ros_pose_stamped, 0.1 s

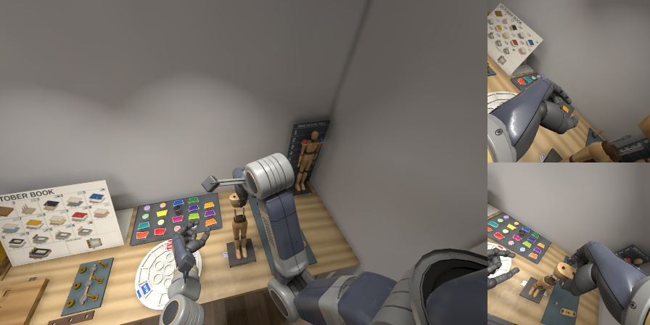R 439 -76 1184, 0 9 -100, 100 0 0, 15, tips 15 25 124, 15 66 125, 6 45 63, -10 42 56, -22 42 51. L 428 50 1077, 72 -61 -34, -65 -76 0, 17, tips 15 -24 124, 15 -69 126, 6 -43 75, -10 -40 66, -22 -39 60. Base. Camera 113 -18 1634, 71 -16 -69, -21 -98 0
right_pose: {position: {x: 0.4386, y: -0.0760, z: 1.1840}, orientation: {x: -0.707, y: -0.706, z: -0.032, w: 0.032}}
right_gripper: {position: 0.0150}
right_thumb: {thumb_x: 0.0148, thumb_y: 0.0255, thumb_z: 0.1244}
right_index: {index_x: 0.0152, index_y: 0.0663, index_z: 0.1253}
right_middle: {middle_x: 0.0065, middle_y: 0.0447, middle_z: 0.0629}
right_ring: {ring_x: -0.0099, ring_y: 0.0422, ring_z: 0.0561}
right_little: {little_x: -0.0219, little_y: 0.0421, little_z: 0.0506}
left_pose: {position: {x: 0.4285, y: 0.0500, z: 1.0774}, orientation: {x: 0.768, y: -0.282, z: 0.540, w: 0.197}}
left_gripper: {position: 0.0168}
left_thumb: {thumb_x: 0.0151, thumb_y: -0.0244, thumb_z: 0.1243}
left_index: {index_x: 0.0154, index_y: -0.0690, index_z: 0.1257}
left_middle: {middle_x: 0.0064, middle_y: -0.0434, middle_z: 0.0747}
left_ring: {ring_x: -0.0097, ring_y: -0.0405, ring_z: 0.0663}
left_little: {little_x: -0.0216, little_y: -0.0390, little_z: 0.0598}
base: {forward: 0.0000, left: 0.0000, turn_left: 0.000}

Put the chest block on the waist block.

right_pose: {position: {x: 0.4386, y: -0.0763, z: 1.1808}, orientation: {x: -0.708, y: -0.705, z: -0.032, w: 0.033}}
right_gripper: {position: 0.0004}
right_thumb: {thumb_x: 0.0161, thumb_y: 0.0443, thumb_z: 0.1194}
right_index: {index_x: 0.0178, index_y: 0.0486, index_z: 0.1196}
right_middle: {middle_x: 0.0065, middle_y: 0.0447, middle_z: 0.0628}
right_ring: {ring_x: -0.0104, ring_y: 0.0417, ring_z: 0.0567}
right_little: {little_x: -0.0215, little_y: 0.0422, little_z: 0.0505}
left_pose: {position: {x: 0.4285, y: 0.0499, z: 1.0774}, orientation: {x: 0.768, y: -0.282, z: 0.540, w: 0.197}}
left_gripper: {position: 0.0170}
left_thumb: {thumb_x: 0.0152, thumb_y: -0.0244, thumb_z: 0.1243}
left_index: {index_x: 0.0153, index_y: -0.0693, index_z: 0.1257}
left_middle: {middle_x: 0.0064, middle_y: -0.0434, middle_z: 0.0748}
left_ring: {ring_x: -0.0098, ring_y: -0.0405, ring_z: 0.0664}
left_little: {little_x: -0.0215, little_y: -0.0390, little_z: 0.0599}
base: {forward: -0.0002, left: 0.0000, turn_left: 0.000}
